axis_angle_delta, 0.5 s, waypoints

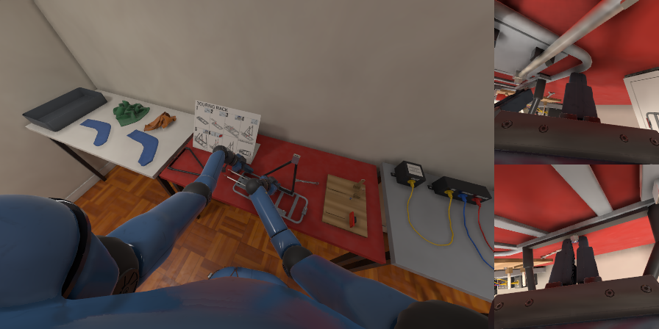R 594 -67 36, 55 -50 -67, 67 74 0, 9. L 669 89 28, 13 -69 -71, 98 18 1, 0. Base. Camera 103 13 805, 61 10 -78, 17 -99 0

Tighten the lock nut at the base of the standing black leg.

right position: 0.1 0.0 -0.1; rotation: 0.30 0.08 -0.95 1.3; gripper: 2.4
left position: -0.1 0.0 -0.6; rotation: 0.89 0.43 0.17 0.6; gripper: 0.0
base: 0.0 0.0 0.0
